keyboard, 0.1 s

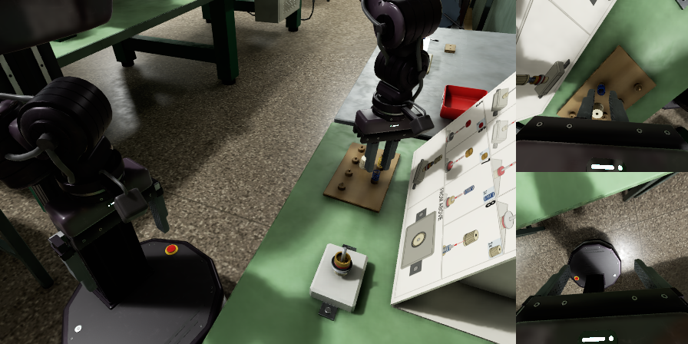R -195 371 293, 0 100 0, -62 0 -79, 110. L 229 434 545, 0 100 0, -99 0 -16, 24. Base. Camera 490, -2 63 77, 100 4 0

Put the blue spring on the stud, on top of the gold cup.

L> d1 f1
